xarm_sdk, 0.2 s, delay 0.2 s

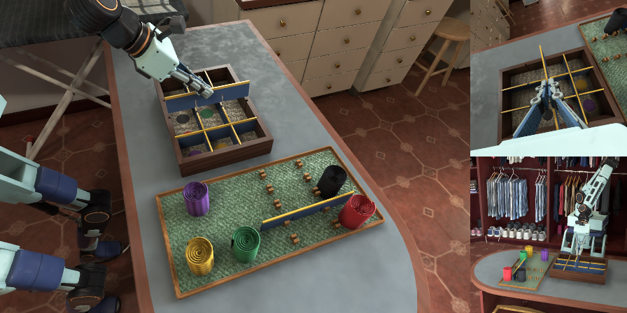R 548 135 129, 63 10 -77, 16 -99 0, 2. Base. Camera 507 -398 567, 14 58 -80, 98 -19 3
arm.set_servo_cartesian([548.5, 134.9, 129.5, 179.7, -39.5, 9.2])
arm.set_gripper_position(12)
base.move(0.0, 0.0, 0.0)

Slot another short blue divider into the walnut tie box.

arm.set_servo_cartesian([548.4, 135.2, 119.3, 180.0, -39.4, 9.1])
arm.set_gripper_position(0)
base.move(-0.1, 0.1, 0.0)
